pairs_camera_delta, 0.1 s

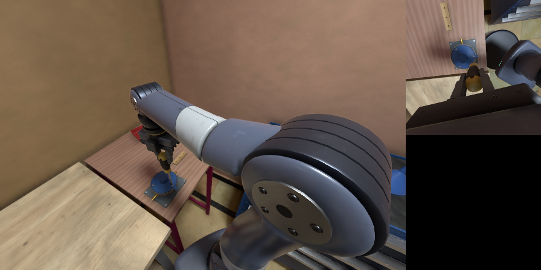R -132 81 493, 0 76 65, 94 22 -26, 31. Base. Camera 612, 0 -77 -64

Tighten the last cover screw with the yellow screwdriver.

position x=+0 y=+0 z=-1 rotation rx=+0.0 ry=-22.4 rz=-19.2 grip=-9
